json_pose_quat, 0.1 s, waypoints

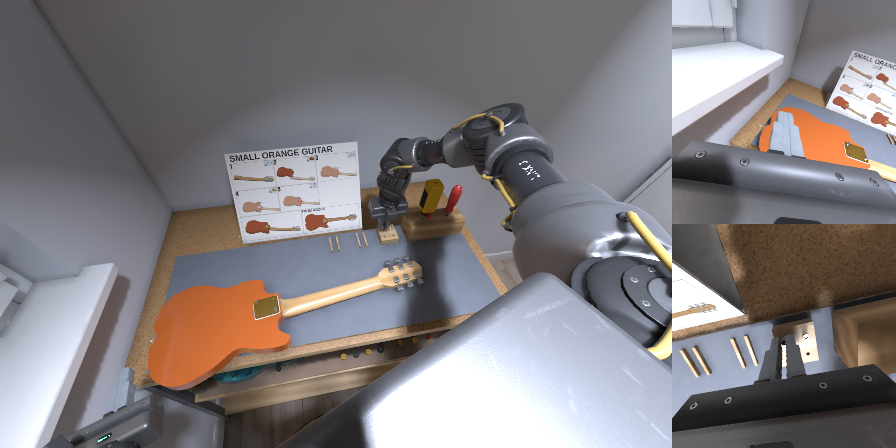R 565 -471 61, 8 -3 -100, -33 -94 0, 8. L 393 226 221, 97 -2 -26, -3 -100 0, 0. Base. Camera 119 -39 747, 58 -32 -75, -49 -87 0
{"right": {"position": [0.565, -0.471, 0.061], "rotation": [0.008, 0.985, -0.166, 0.044], "gripper": 0.008}, "left": {"position": [0.393, 0.226, 0.221], "rotation": [0.007, 0.794, -0.011, 0.608], "gripper": 0.000}, "base": [0.000, 0.000, 0.000]}

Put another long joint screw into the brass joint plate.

{"right": {"position": [0.565, -0.471, 0.069], "rotation": [0.010, 0.985, -0.165, 0.046], "gripper": 0.000}, "left": {"position": [0.392, 0.226, 0.222], "rotation": [0.007, 0.797, -0.011, 0.604]}}
